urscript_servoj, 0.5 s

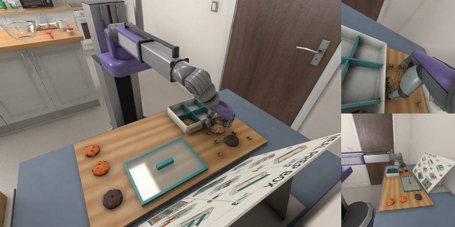R joints 5 91 225 32 -74 -65, 802 29 40, -1 -2 -100, 57 82 -2, 37, tips 15 9 122, 15 85 123, 6 36 86, -8 31 78, -18 32 70. Torso joints 612. Base. Camera 1093 -429 511, -62 47 -63, 60 80 0
servoj([0.0958, 1.5871, 0.225, 0.5566, -1.2930, -1.1294])
rq_move(155)
set_thumb([0.015, 0.009, 0.122])
set_index([0.015, 0.085, 0.123])
set_middle([0.006, 0.036, 0.086])
set_ring([-0.008, 0.031, 0.078])
set_little([-0.018, 0.032, 0.070])
set_torso([0.612])
set_base([0.000, 0.000, 0.0000])

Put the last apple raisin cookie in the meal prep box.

servoj([0.0958, 1.5643, 0.225, 0.5598, -1.2727, -1.1428])
rq_move(168)
set_thumb([0.015, 0.014, 0.122])
set_index([0.014, 0.080, 0.123])
set_ring([-0.008, 0.031, 0.077])
set_base([0.000, 0.000, -0.0002])
